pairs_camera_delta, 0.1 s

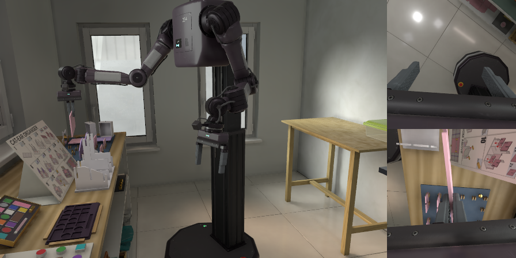R -624 -73 1441, 3 98 22, -94 10 -32, 4. L 54 128 995, -10 99 11, -64 -15 75, 110. Base. Camera 1251, -3 -97 -22

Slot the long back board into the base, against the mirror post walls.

R: position x=+6 y=+5 z=-8 rotation rx=+0.0 ry=+0.5 rz=+0.0 grip=-4 | L: position x=+0 y=+0 z=+0 rotation rx=+0.0 ry=+0.0 rz=-0.1 | base forward=+0 left=+0 turn_left=+0.0
